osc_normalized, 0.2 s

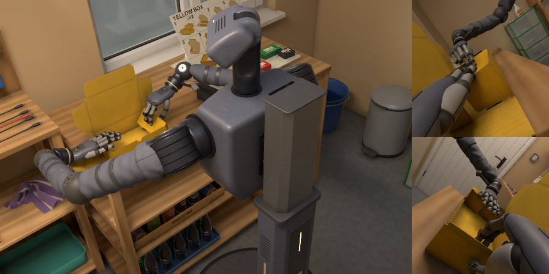R 570 -5 54, -1 36 -93, -3 93 36, 27, tips 16 30 123, 23 72 126, 6 72 125, -10 40 63, -21 40 57. L 557 232 0, -6 -55 -84, -5 84 -54, 27, tips 48 -107 74, 27 -143 97, 5 -153 102, -18 -145 98, -39 -125 82. Base. Camera -693 670 1064, 64 -46 -62, -62 -78 -6

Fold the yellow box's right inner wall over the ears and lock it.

[0.000, 0.000, 0.000, 0.000, 0.000, 0.000, 0.52, 0.000, 0.000, 0.000, 0.000, 0.000, 0.000, 0.000, 0.000, 0.000, 0.000, 0.000, 0.000, 0.000, 0.000, 0.000, 0.000, 0.000, 0.000, 0.000, 0.000, 0.000, 0.37, 0.022, 0.011, -0.003, 0.000, 0.000, 0.000, 0.000, 0.000, 0.000, 0.000, 0.000, 0.000, -0.007, 0.004, 0.003, 0.000, 0.000, 0.000]
